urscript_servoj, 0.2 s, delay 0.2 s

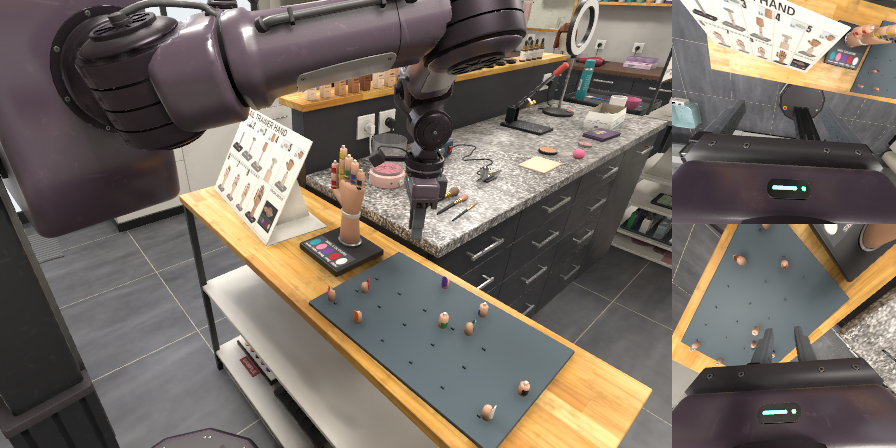R joints 108 41 -126 92 -65 13 7, 520 -252 1025, 0 1 -100, 74 67 0, 29. L joints 154 40 -136 109 -79 43 143, 442 245 1279, 0 0 -100, 0 -100 0, 110. Torso joints 859. Base. Camera -81 -623 1437, 61 61 -51, 71 -71 1
servoj([1.8773, 0.7161, -2.1952, 1.6011, -1.1407, 0.2203, 0.1262]) # right
rq_move(187) # right
servoj([2.6911, 0.7007, -2.3719, 1.8942, -1.3864, 0.7481, 2.4948]) # left
rq_move(0) # left
set_torso([0.859])
set_base([0.000, 0.000, 0.0000])

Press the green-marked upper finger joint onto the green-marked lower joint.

servoj([1.7236, 0.9050, -2.1932, 1.5317, -1.0713, 0.1127, -0.4018]) # right
servoj([2.6870, 0.7013, -2.3727, 1.8953, -1.3832, 0.7441, 2.4970]) # left
set_torso([0.861])
set_base([0.000, 0.000, -0.0003])
